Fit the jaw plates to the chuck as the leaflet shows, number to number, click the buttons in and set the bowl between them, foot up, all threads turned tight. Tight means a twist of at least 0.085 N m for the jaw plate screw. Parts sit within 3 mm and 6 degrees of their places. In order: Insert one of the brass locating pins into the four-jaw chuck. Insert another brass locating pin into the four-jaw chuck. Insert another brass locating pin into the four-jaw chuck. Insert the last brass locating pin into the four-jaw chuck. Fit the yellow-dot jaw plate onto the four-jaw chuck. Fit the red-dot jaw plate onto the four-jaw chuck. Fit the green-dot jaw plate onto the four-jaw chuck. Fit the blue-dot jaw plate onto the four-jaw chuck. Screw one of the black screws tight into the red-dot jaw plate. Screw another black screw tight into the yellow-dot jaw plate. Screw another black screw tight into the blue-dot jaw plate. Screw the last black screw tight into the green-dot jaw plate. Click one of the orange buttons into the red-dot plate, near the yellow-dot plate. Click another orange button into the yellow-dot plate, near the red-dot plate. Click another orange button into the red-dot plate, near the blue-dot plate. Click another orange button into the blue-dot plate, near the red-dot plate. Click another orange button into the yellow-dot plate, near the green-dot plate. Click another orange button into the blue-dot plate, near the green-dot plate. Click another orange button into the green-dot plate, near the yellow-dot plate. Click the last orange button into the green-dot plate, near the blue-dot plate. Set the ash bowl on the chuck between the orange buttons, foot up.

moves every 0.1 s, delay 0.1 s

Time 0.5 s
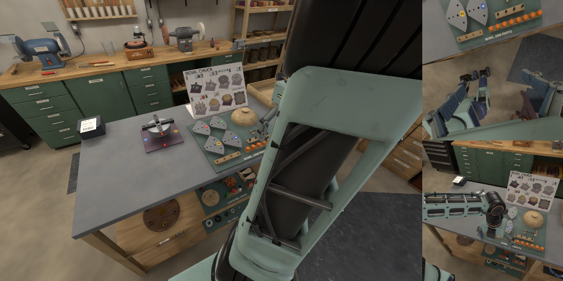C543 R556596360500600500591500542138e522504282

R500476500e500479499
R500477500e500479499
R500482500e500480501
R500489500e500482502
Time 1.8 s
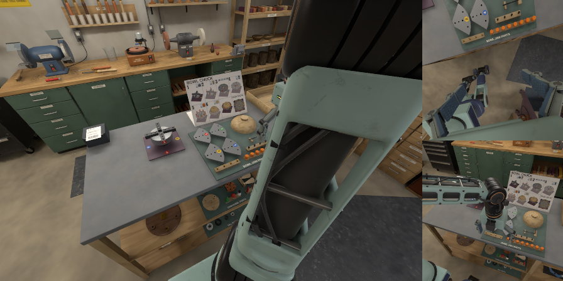C543 R556597360499600500591500542138e521503283

B551511500
B549511500
B540509500
B527507500
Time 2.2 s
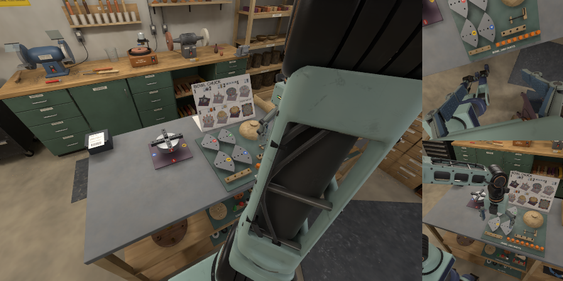C543 R556597360500600500591500542138e522503281

B511503500
hold
hold
hold
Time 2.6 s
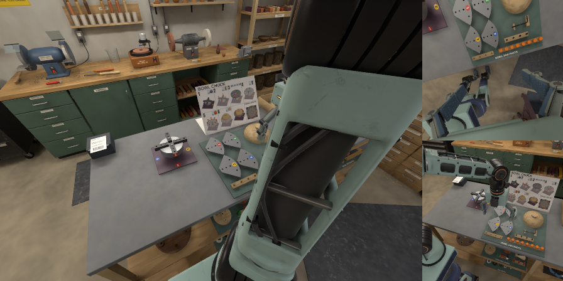C543 R556597360500600500591500542138e522503282

hold
hold
hold
R499511502500501500460
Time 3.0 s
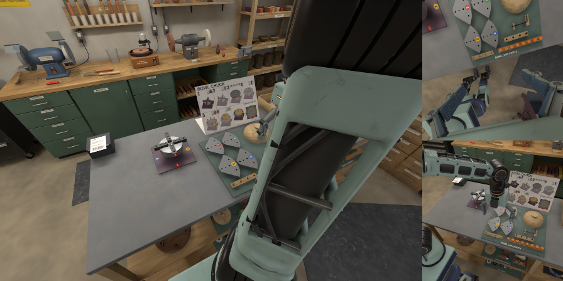C543 R556597360500600500591500542138e522503282

R498525505500502500460
R498542509500503500460
R497554512500504500460
R496562513500504500460
